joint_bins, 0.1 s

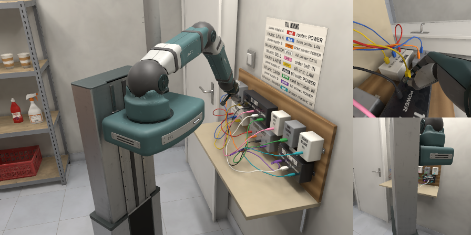R joints -95 71 70 -15 -61, 19 759 1084, 48 52 -70, -75 66 -3, 4, tips 22 35 124, 16 62 127, 7 45 63. Torso joints 939. Base. Camera 606 -587 1664, -55 72 -41, 80 59 -3

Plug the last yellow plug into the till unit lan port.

128 128 128 128 128 29 125 125 128 128 128 128 128 127 132 128 128 128 128
